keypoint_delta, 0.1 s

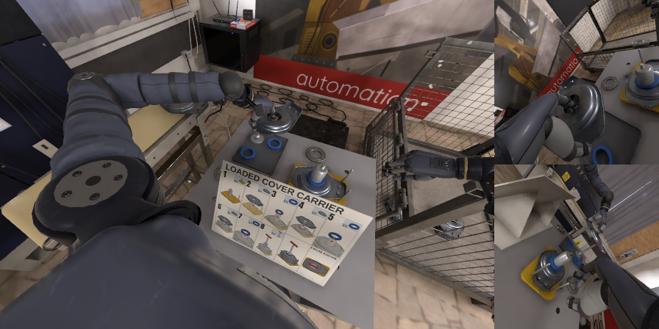R 482 471 298, -12 93 33, -91 -24 34, 22, tips 15 28 125, 24 65 126, 6 65 126, -10 40 66, -21 39 59. L 58 421 498, 6 99 9, -79 10 -60, 64, tips 16 -8 125, 22 -88 126, 7 -87 126, -10 -43 56, -22 -41 51. Base. Head 38 54. Camera 1356, 0 81 59, 100 0 0

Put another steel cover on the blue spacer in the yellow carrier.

R500500499496498502504500499t500500500i500500500m500499500r500500500l500500500 L525509488513498519501499481t503453487i500521498m499523495r500500500l501501501 B500500500
